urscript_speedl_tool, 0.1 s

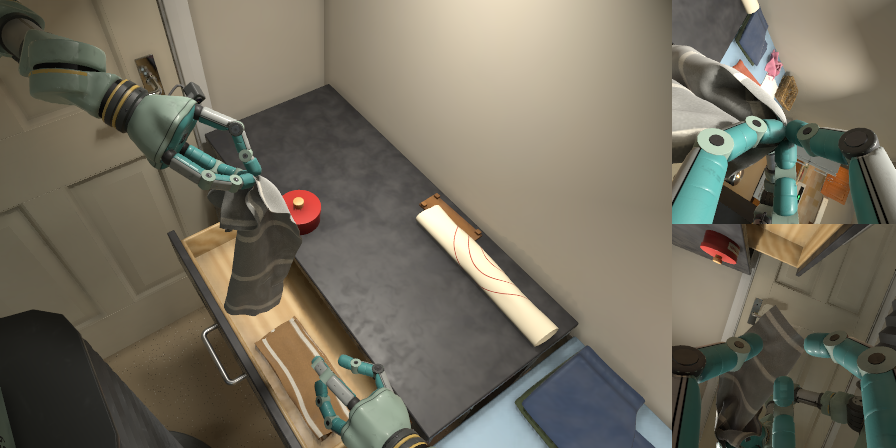R 2 712 266, -56 34 76, -83 -15 -54, 39, tips 0 -28 147, 23 14 147, -24 14 147. L -105 467 429, 86 44 -26, 51 -69 52, 1, tips 0 10 145, 8 -3 144, -7 -3 144. Base. Camera 1732, 1 80 60, 100 -2 0

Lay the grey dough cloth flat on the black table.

speedl(in_tool([0.003, 0.005, -0.003, -0.07, -0.31, 0.59]), a=5) # right
rq_move(185) # right
set_thumb([0.000, 0.000, 0.000]) # right
set_index([0.000, 0.000, 0.000]) # right
set_middle([0.000, 0.000, 0.000]) # right
speedl(in_tool([-0.005, -0.004, -0.001, 0.01, -0.01, -0.03]), a=5) # left
rq_move(255) # left
set_thumb([0.000, 0.000, 0.000]) # left
set_index([0.000, 0.000, 0.000]) # left
set_middle([0.000, 0.000, 0.000]) # left
set_base([0.000, 0.000, 0.00])
